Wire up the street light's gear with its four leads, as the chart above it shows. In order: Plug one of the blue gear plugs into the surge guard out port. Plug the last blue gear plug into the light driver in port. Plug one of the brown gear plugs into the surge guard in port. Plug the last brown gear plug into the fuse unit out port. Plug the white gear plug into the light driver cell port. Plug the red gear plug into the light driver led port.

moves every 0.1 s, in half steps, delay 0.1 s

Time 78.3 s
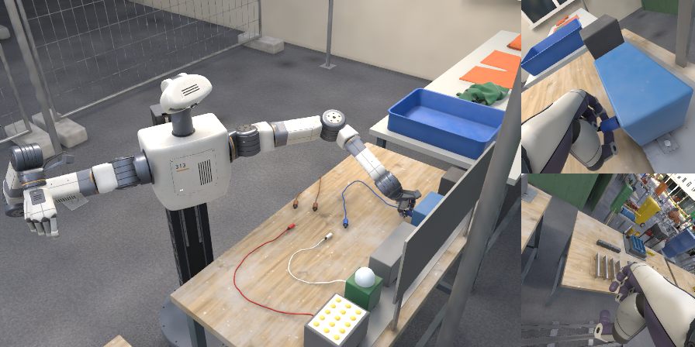C537 R350727489500600500542500409020t517522606i517571608m506544575r490540566l478539559e297740544 L632806588514598489433501426004t516467606i518441608m506455563r490457556l478458551e562735641

L504500499
hold
L503500497
L504500496
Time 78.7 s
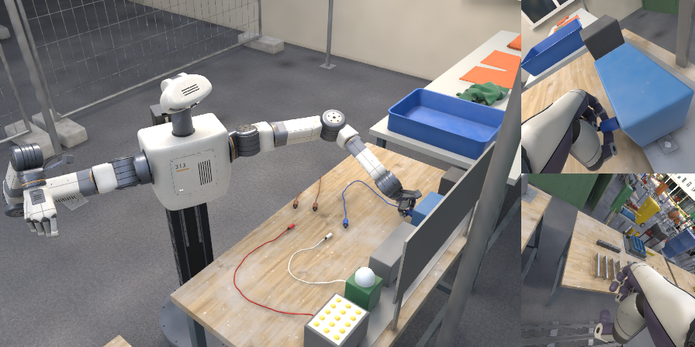C537 R350727489500600500542500409020t517522606i517571608m506544575r490540566l478539559e297740544 L632806589514598489433501426004t515467606i518441608m506455563r490457556l478458551e562735640

L503500497
L501498499
L500496497
L497498497
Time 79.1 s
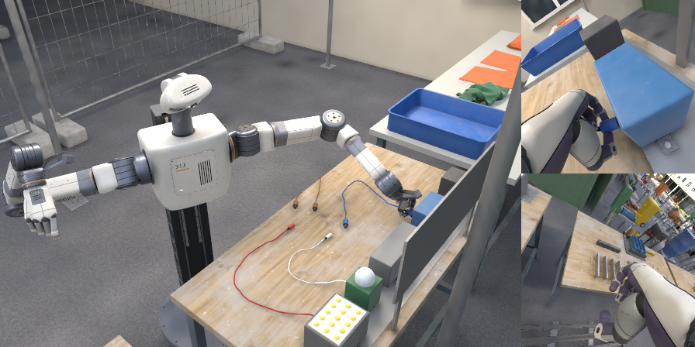C537 R350727489500600500542500409020t517522606i517571608m506544575r490540566l478539559e297740544 L632806589514598489433501426004t515467606i518441608m506455563r490457556l478458551e562735640

L496498496t505479488i508530475
L499496496
hold
L502496493
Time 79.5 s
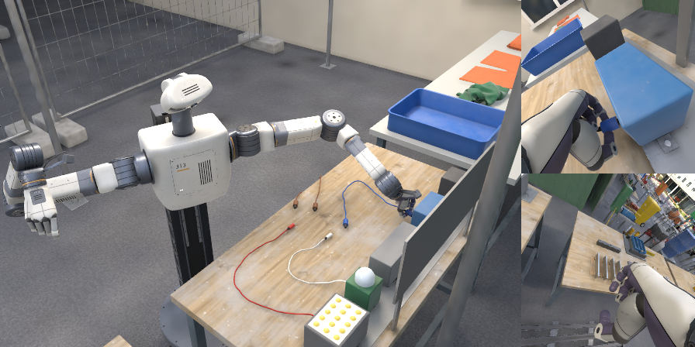C537 R351727489500600500542500409020t517522606i517571608m506544575r490540566l478539559e297740544 L631806588514598489433501426004t516468606i518441608m506455563r490457556l478458551e562735641

L502498493
hold
hold
L496500493
hold
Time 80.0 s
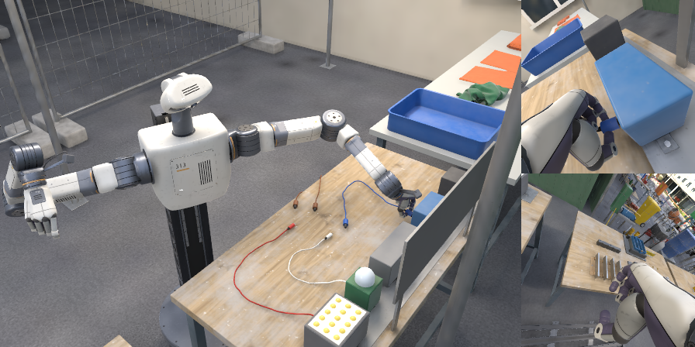C537 R351727489500600500542500409020t517522606i517571608m506544575r490540566l478539559e297740544 L632805588514598489433501426005t516468606i518441608m506455563r490457556l478458551e562735640

L496498493
L496500496
L498502494
L499502493
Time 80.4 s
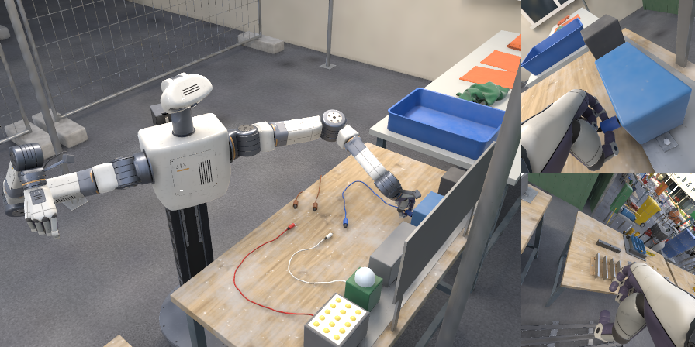C537 R351727489500600500542500409020t517522606i517571608m506544575r490540566l478539559e297740544 L631806588514598489433501426005t517468607i518441608m506455563r490457556l478458551e562735641

L502498493
hold
L502500493
L500502494t502478486
